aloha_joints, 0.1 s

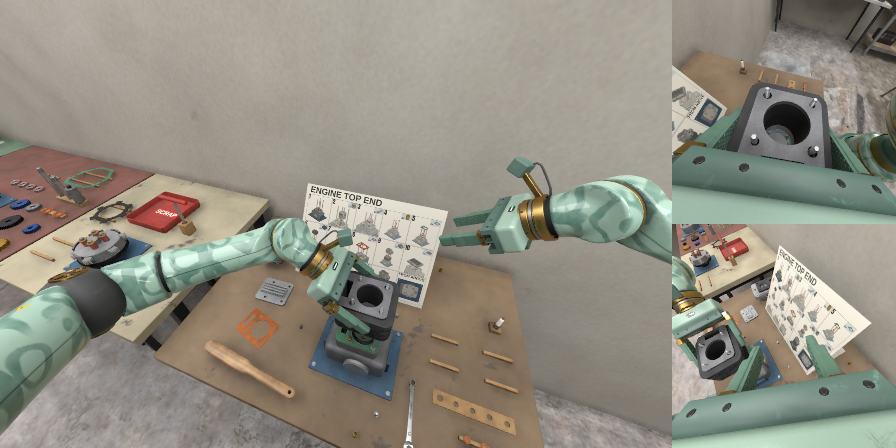R joints 65 72 -62 119 -107 51 -21, 494 -231 359, 51 57 -65, 76 -65 2, 60. L joints 66 23 -81 88 -85 63 -81, 409 -67 242, -28 -77 -57, -94 34 0, 104. Torso joints 387. Base. Head 0 41. Camera 135 0 692, 75 0 -66, 0 -100 0
[1.160, 0.406, -1.407, 1.543, -1.488, 1.092, -1.411, 0.94, 1.131, 1.256, -1.079, 2.075, -1.871, 0.897, -0.370, 0.54, 0.387, 0.000, 0.000, 0.000, 0.001, 0.722]

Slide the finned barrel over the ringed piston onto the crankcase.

[1.148, 0.406, -1.408, 1.533, -1.486, 1.088, -1.427, 0.81, 1.130, 1.258, -1.079, 2.078, -1.871, 0.895, -0.369, 0.54, 0.388, 0.000, 0.000, 0.000, 0.001, 0.722]
